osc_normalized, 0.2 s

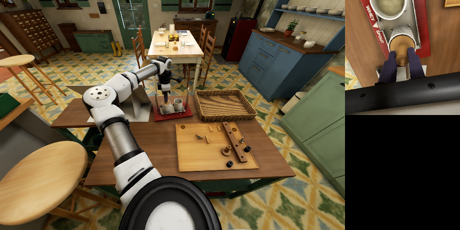R 841 15 138, 0 0 -100, -99 -13 0, 21. Base. Camera 250 -3 608, 68 -3 -73, -4 -100 0

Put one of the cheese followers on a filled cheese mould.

[0.001, 0.000, -0.063, 0.000, 0.000, 0.000, 1.00, 0.000, 0.000, 0.000]
